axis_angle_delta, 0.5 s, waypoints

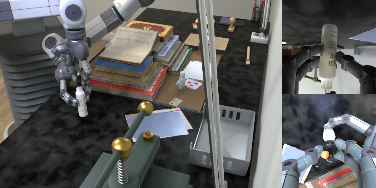R 600 82 170, 1 -1 -100, -96 -29 -1, 16, tips 0 -17 145, 12 17 146, -12 15 146. L 598 74 90, 86 11 -50, -12 99 0, 21, tips 0 19 145, 12 -20 146, -12 -20 146. Camera 1536 -127 724, -76 35 -55, 41 91 0

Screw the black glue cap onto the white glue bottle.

right position: 0.2 -0.9 -0.9; rotation: 0.00 -0.67 0.74 2.8; gripper: 0.1; thumb: 0.0 1.9 -0.8; index: 0.0 -1.9 -0.8; middle: 0.0 -1.5 -0.6
left position: 0.0 0.0 0.0; gripper: 0.7; thumb: 0.0 -2.8 -1.4; index: 0.0 2.4 -1.0; middle: 0.0 2.3 -1.0
